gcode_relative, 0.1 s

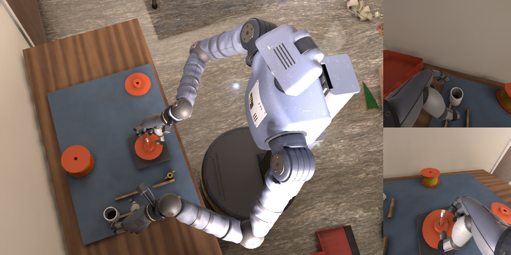R 495 -34 877, 23 42 -88, 86 -51 -2, 33, tips 16 13 109, 16 80 110, 6 44 68, -10 42 59, -22 41 54. L 614 241 938, 44 -45 -77, -72 -70 0, 82, tips 15 1 124, 24 -95 125, 6 -95 125, -10 -40 66, -21 -39 60. Base. Camera 430 505 2355, -7 -36 -93, -99 16 1

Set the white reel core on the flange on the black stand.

T1 G91 G1 X-0.7 Y-11.7 Z13.5 A0.4 B-0.3 C0.2 S34.3
T1 M100 (middle) 0.0 -0.3 1.9
T1 M100 (ring) 0.0 0.9 0.4
T2 G91 G1 X9.2 Y-0.7 Z-5.4 A-0.2 B-0.1 C1.6 S81.9
